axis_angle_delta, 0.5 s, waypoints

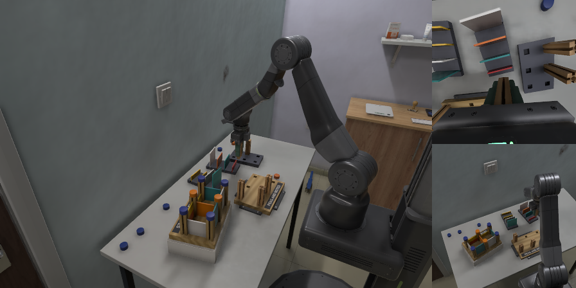R 536 -207 101, 0 -1 -100, -3 -100 1, 23. Base. Camera 121 838 747, 41 -78 -47, -89 -46 1

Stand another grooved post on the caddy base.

position: -8.5 10.8 -0.9; rotation: 0.33 0.06 0.94 1.0; gripper: 0.1
